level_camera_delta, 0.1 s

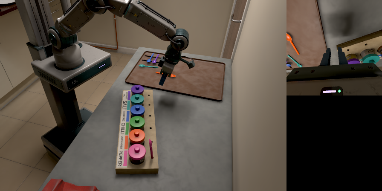R 85 592 833, -26 96 9, -30 0 -95, 20. Base. Camera 679, 0 63 77, 100 1 0

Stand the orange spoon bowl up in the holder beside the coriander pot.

R520509567507506521500 B500500500
